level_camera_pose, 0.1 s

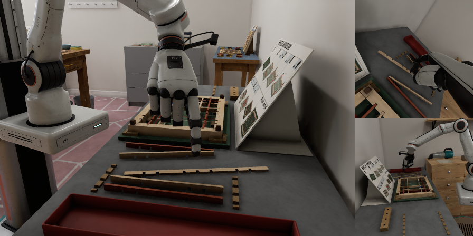R 13 254 604, 0 100 4, 9 4 -100, 0, tips 46 111 134, 40 156 173, 8 57 90, -14 54 83, -31 53 77. Camera 314, 0 34 94, 100 0 0
R503563401500600504509504400000t500500500i500500500m500500500r500500500l500500500

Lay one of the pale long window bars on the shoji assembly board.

R507562389500600501509501400000
